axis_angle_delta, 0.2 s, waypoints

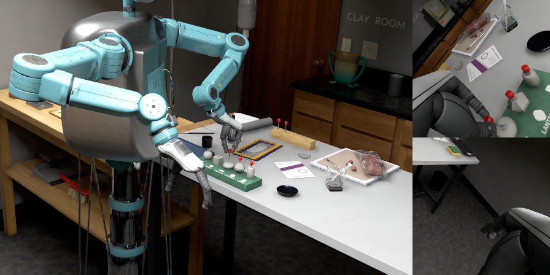R 323 -504 222, 0 1 -100, 91 -42 0, 96, tips 15 -12 123, 21 106 124, 4 106 125. L 337 129 99, -4 -4 -100, -82 -57 5, 2, tips 15 -33 125, 16 -58 126, 7 -44 71. Base. Camera 571 -1697 829, -16 92 -35, 98 19 4

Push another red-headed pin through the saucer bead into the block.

left position: 0.0 -0.1 -0.5; rotation: 0.87 -0.50 0.00 0.7; gripper: 0.0; thumb: 0.0 -0.3 0.0; index: 0.0 0.2 -0.1; middle: 0.0 0.0 0.1
base: 0.0 0.0 0.0
